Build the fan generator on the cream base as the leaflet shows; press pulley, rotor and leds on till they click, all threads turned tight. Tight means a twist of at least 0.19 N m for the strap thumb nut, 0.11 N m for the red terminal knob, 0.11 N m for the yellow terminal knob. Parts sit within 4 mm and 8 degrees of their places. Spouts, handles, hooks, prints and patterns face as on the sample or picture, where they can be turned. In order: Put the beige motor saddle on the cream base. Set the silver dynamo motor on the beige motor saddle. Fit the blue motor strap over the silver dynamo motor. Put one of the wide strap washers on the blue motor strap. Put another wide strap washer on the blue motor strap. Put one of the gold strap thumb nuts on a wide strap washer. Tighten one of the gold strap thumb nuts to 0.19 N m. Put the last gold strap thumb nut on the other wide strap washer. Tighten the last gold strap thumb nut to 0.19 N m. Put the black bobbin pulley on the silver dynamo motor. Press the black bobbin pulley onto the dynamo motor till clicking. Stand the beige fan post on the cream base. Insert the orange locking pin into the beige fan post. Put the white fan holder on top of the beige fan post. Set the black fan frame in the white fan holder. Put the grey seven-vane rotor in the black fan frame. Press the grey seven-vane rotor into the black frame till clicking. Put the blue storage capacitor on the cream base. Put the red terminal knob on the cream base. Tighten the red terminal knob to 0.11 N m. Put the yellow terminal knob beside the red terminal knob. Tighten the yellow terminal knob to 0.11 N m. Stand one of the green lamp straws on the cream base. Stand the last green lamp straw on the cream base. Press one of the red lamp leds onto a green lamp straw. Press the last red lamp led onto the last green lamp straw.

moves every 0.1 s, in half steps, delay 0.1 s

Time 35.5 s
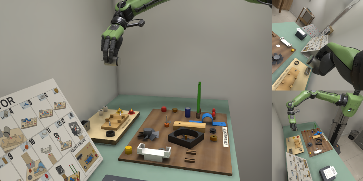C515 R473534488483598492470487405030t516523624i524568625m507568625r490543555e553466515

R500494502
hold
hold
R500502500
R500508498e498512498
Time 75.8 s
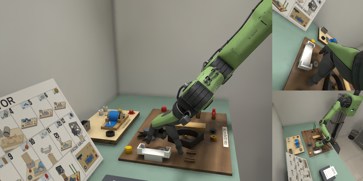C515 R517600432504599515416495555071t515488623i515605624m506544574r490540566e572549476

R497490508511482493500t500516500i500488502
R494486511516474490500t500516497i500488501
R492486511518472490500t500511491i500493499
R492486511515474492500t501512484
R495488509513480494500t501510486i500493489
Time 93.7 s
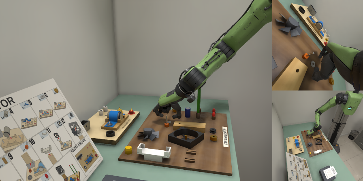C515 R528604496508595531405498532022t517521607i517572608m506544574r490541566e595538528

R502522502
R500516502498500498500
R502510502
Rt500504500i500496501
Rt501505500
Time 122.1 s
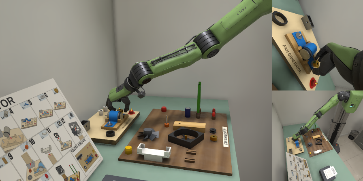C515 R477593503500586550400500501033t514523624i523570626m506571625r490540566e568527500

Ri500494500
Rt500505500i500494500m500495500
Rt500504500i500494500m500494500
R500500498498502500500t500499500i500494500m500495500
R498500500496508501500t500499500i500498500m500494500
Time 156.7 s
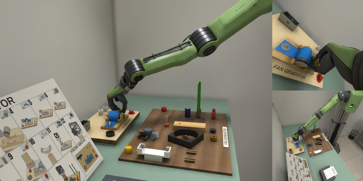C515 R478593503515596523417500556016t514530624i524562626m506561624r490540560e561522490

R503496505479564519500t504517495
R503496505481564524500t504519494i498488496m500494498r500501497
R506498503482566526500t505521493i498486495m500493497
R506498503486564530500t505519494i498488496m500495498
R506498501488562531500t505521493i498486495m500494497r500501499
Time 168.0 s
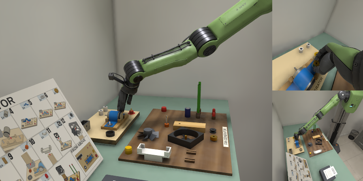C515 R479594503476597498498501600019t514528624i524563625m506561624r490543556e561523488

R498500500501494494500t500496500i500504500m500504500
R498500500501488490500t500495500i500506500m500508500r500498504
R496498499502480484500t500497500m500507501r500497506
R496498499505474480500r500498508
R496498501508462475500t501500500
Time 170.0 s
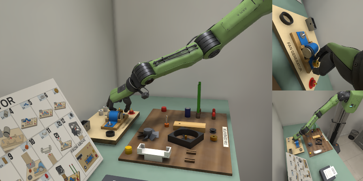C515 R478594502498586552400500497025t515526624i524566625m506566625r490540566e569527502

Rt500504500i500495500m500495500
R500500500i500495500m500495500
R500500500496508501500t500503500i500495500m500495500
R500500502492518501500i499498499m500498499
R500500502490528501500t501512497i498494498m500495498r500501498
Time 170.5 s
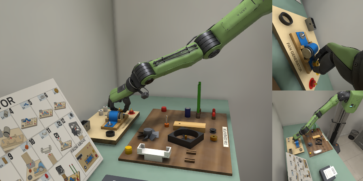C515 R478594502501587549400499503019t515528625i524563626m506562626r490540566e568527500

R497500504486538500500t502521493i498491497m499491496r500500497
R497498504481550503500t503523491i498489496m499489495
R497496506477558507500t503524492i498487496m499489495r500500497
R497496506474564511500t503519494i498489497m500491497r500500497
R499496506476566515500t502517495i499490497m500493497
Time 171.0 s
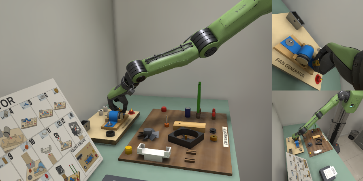C515 R478594503515595529411500546016t515530624i523562625m505560624r490540562e562523491

R501496506477566517500t502520493i499489496m500492497r500500497
R503498506479564519500t502516495i499491497m500494498
R503498505481564524500r500501497
R504498503482564526500t502517495
R506498503486564530500r500501498
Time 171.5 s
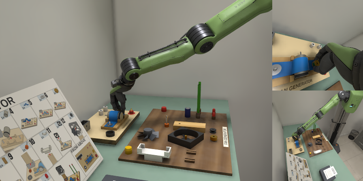C515 R478594503506600503451500587016t515530624i524562625m506560625r490541558e558520486

R506498503487562533500r500501499
R506500501490554531500
R506500501492544527500t503518494i498491497r500501499
R504500501495532523500t504520493i498490496m500492497
R504500501497522518500t503517495i498491497m500494498r500501499
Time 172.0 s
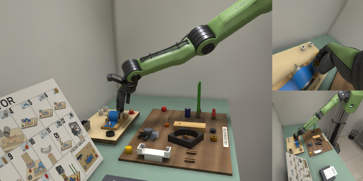C515 R478594503480598498493501600016t514530624i524562625m506560624r490542556e560522487

R502500500498512512500t503518494
Rt503520494i498490497m500493498
Rt503517495i499491498m500495499
Rt504519494i499490497m500494498
Rt502513497i499493498m500496499
Rt501504499i499498499m500499499
R500500500500498500500t500499500i499501500m500501500
R500500500500498498500t500498500i500503500m500502500
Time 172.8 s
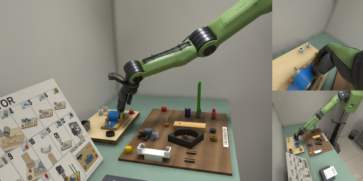C515 R479594503475597498498501600017t514529624i524562626m506560624r490543555e561523489

R500500500500498498500t500497500i500503500m500503500
R498500500501494494500t500497500i500504500m500504500
R498500500501488490500t501495500i500506500m500507501r500498504
R496498499502482486500t501497500m500506501r500499505
R496498499505474480500m500505501r500500506
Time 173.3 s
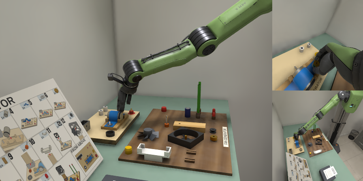C515 R478594503481598498492501600029t515524624i524568626m506567625r490542557e560522487

R496500499508460475500r500499506
R494500499508450471500r500499505
R494498497512442469500r500498504
R494498497516436470500
R497500495518432472500
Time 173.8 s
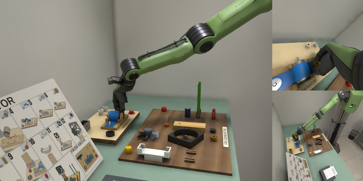C515 R478594503505600503452500588032t515523624i524570626m506570626r490540566e558520487

R497502495522430475500
R499502494525428479500
R499502492527430484500
R501502492526432486500
R503502492526434489500
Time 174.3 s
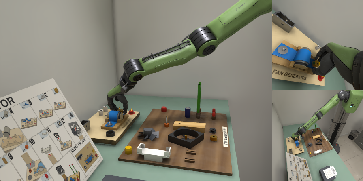C515 R478594503514594531410499543032t515523624i524570626m506570626r490540566e563525493

R503502494523442493500
R503502496519454497500
R503502496514466498500
R503502496510474499500t500505500i500494500m500495500
R500502498504486501500m500494500
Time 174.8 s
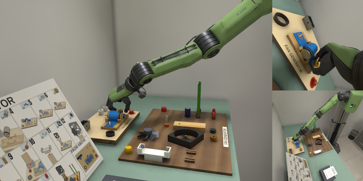C515 R478594502501586551400500501032t515523624i524570626m506570626r490540566e569527501

Rt500505500i500493500
Rt500505500i500493500m501494500
R500500500500502500500t500504500i500493500m501494500
R500500500496510499500t500499500i500499500m500494500
R500500502494518499500t500505498i499495498m500497498
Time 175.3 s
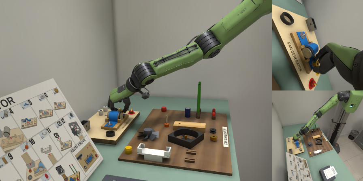C515 R478594502498586551400500498019t515528625i524562627m507562626r490540566e569527501

R500500502490528501500t501515495i498491496m499494496r500501498
R500500502486536502500t503524492i498487495m499490494r500500497
R499498504479548505500t503525491i498486495m499489495
R499496504477558507500t504524492r500500497
R499496504474564511500r500500497
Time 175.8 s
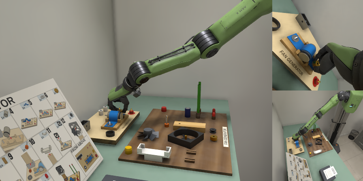C515 R478594503511592538405499530016t514530624i525561625m506560625r490540563e564525494

R499496504474566513500
R501496504475566517500r500500497
R503498505479566519500
R503498505481564524500
R504498503482564526500i497486495r500501498
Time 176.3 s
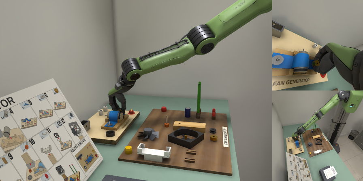C515 R478594503511599509437500578015t514530624i525561626m506560624r490540559e558520487

R506498503486564530500
R506498501488562531500
R506500501490552531500m500492497r500501499
R504500499494542529500
R504500499495532523500
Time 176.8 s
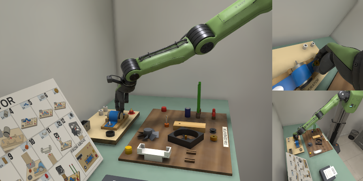C515 R478594503487599498484500599015t514530624i525561626m506559624r490542557e560522487

R502500498496522518500t505524491i497486495r500501499
R500500498498512512500
hold
hold
hold
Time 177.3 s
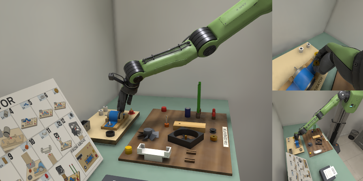C515 R479594503475597498498501600016t514530624i525562626m506560624r490543556e561523488

Rt502512497i498492498m500496499
Rt500499500i500499500m500499500
R498498500500498498500t500498500i500501500m500501500
Rt500498500i500503500m500503500
R498500500501494494500t500497500i500504500m500504500
R498500500501488490500t501494500i500509499m500508500r500499502
R496500501504480484500t501495500i499506499m500508501r500499505
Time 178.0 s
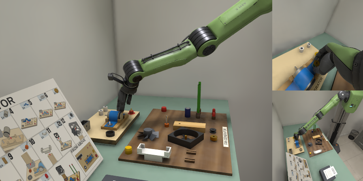C515 R478594503479598498494501600025t514526624i525567626m506565624r490543556e560522488

R496498501505472480500t501498500m500505501r500499505
R496498501508462475500r500499506
R494498499508450471500r500499505
R494500497512442469500r500499504
R494500497514436472500
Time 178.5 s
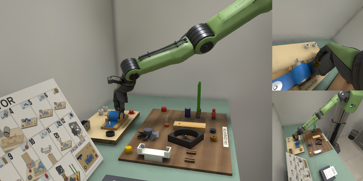C515 R478594503502600501458500591032t515523624i524570625m506570625r490541565e558520486

R497500495518432472500r500500501
R497500494522430475500r500500501
R499502494525430479500
R501502494527430484500
R501502492526430486500
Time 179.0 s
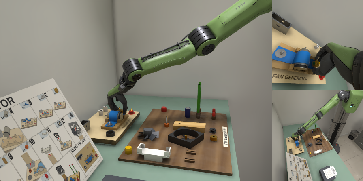C515 R478594503515595528413499549032t515523624i524570625m506570625r490540566e562523491

R503502492526434489500
R503502494523442493500
R505504497519454497500
R503502496514464498500
R503502496510474499500t500504500i500496500m500496500
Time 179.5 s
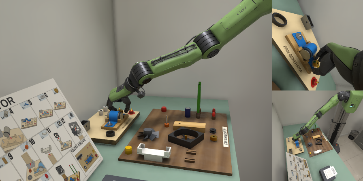C515 R478594502501587550400500503032t515524624i524570625m506570625r490540566e568527500

R500500498504486501500
Rt500504500i500496500m500495500
Rt500504500i500495500m500495500
R500500500498504500500
R500500500496510499500t500504500i500495500m500495500
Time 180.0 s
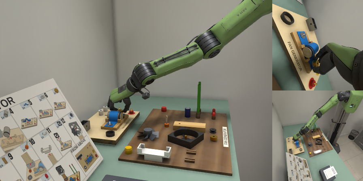C515 R478594502498586551400500498020t515529624i524564625m506563625r490540566e569527502

R498500500494518499500t500501500i500499500m500499500
R498500502490528501500t501509497i499496498m500496498r500500499
R498498502486536502500t502518494i498492497m500492496r500500497
R497498504481548505500t503524491i498489496m500490495
R497496504477558507500r500500497
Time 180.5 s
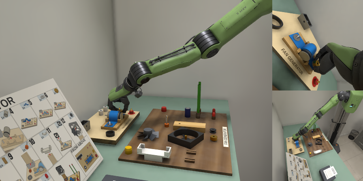C515 R478594503511592538405500530016t515531624i523563625m507561624r490540563e565526495

R497496504474564511500i499489497m499490496r500500497
R499496504476566515500
R501496506477566517500r500500497
R501496506477566521500r500500497
R501498504481566524500
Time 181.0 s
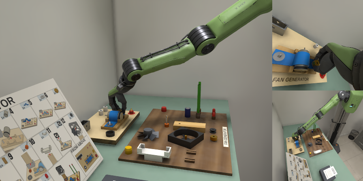C515 R478594503513599512433500574015t515531624i524562625m506561624r490541559e559521487

R503498505482564526500t504522492i498489496m500491497r500501497
R504498503486564528500
R506498503488562531500
R504500501492552531500m500492497r499501499
R504500501494542529500
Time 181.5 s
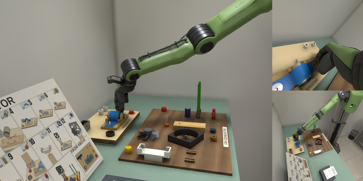C515 R478594503489599498481500598015t515531624i524562625m506560624r490542556e559521486

R504500501494532525500
R502500500497522520500
R500500500499512510500
R500500500499504504500
hold
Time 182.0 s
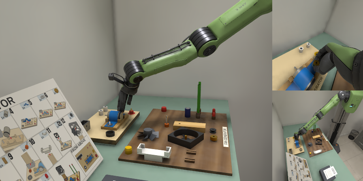C515 R479594503475597498499501600015t515531624i524562625m506560624r489542556e561523488

hold
Rt502515496i498493498m500496499r500501500
R500500500500498498500t501505499i499498499m500499500r500501500
Rt500499500i500501500m500501500r500499500
R500500498500498498500t500498500i501502500m500502500r500499500
R498500500501494496500t500497500i500503500m500503500
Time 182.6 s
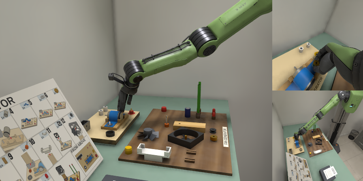C515 R479594503476597498498501600018t515529624i524564625m506561624r489542556e561523488

R496498499501488490500t500496500i500504500m500504500
R496498501502480484500t500495500i500505500m500508501r500499504
R496498499505472480500i500504500r501499505
R496500499508462475500r500500507
R494498499508452471500r500499506
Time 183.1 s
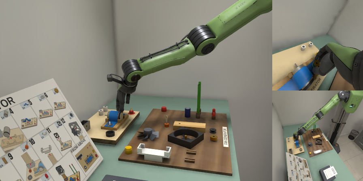C515 R478594503489599498481500598031t515524624i524570625m506569625r490541560e559521487

R494498499512442471500r500499505
R494500497516436472500
R497500495518432472500
R497500495522430475500
R499502494523428479500
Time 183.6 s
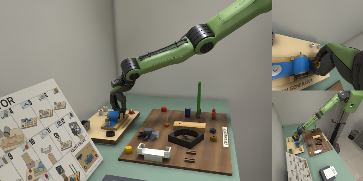C515 R478594503513598512433500574032t515523624i524570625m506570625r490540566e559521488

R501502492527428482500
R501502492526430486500
R501502494526434489500
R503502494523444493500
R503502494519454497500
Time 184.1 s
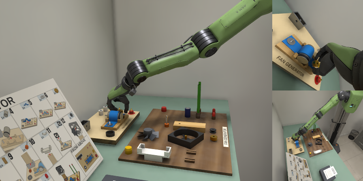C515 R478594502507589544401500516032t515523624i524570625m506570625r490540566e566526497

R503502496514464500500
R502502498510474501500t500503500i500496500m500497500
R502502498504486501500t500504500i500495500m500496500
hold
R500500498500502500500t500503500i500495500m500496500
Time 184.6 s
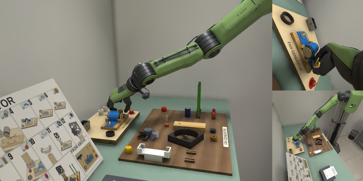C515 R478594502498586551400499496025t515526624i524566625m506567625r490540566e570528502

R500500500t500503500i500495500m500496500
R500500500496510499500t500503500i500495500m500496500
R500500502494518499500t500503500i500500499m500496500
R500500502490528501500i499497499m500499500
R497500504486536502500t501512497i498492498m500495498r500500498
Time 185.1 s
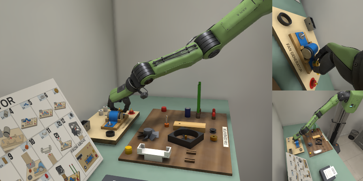C515 R478594502502587549400500505020t515529624i524564625m506563625r490540566e568527499

R497498504481548505500t503520494i498488497m500491496r500500497
R499498506477558507500
R499498506474564511500t503515495i499491497m500494497r500500497
R499496506474566513500r500500497
R501496506475566517500
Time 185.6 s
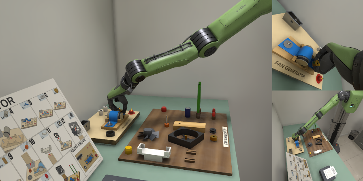C515 R478594503515595526414499551017t514530624i524562625m506562624r490540562e561523490

R503498505479566519500t503516495i498491497r500501497
R505498505481564524500t503517495m499494498
R505498505482564526500i498490497m499493498r500501497
R506498503486564528500t503518495
R506498501488562531500t503518494r500501498
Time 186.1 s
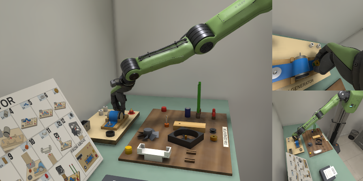C515 R478594503503600502456500590016t515530624i524562626m506561624r490541558e558520486

R506500501492554531500t503520494i498487496m500492498
R506500501494542529500r500501499
R504500501495530523500t503521492i497486495m500492497r500501499
R504500499496522518500t503522492
R502500498499514510500t504523492
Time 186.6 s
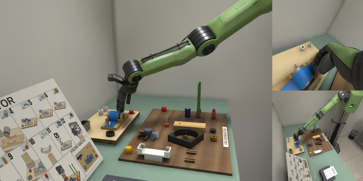C515 R479594503477597498496501600015t515531624i524562626m506560624r490543556e561523488

R500498500499504504500
R500498500
hold
Rt502518494i498489496m500495498
Rt501506499i500496499m500498500
Rt500499500i500501500m500501500
R500500500500498500500t500498500i500502500m500502500
R500500500500498498500t500497500i499503500m500503500
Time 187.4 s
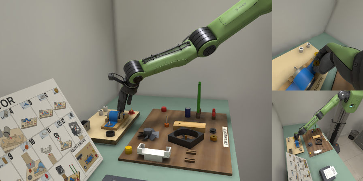C515 R479594503476597498498501600018t515529624i524563626m506561624r490543556e561523488

R498500500501494494500t500496500i500504500m500504500
R498500500501488490500t500495500i500507500m500507501r500498504
R498500500502482486500r500499505
R496498499505474480500t500498500i500503499m500505501r500499505
R496498499506462475500r500499506
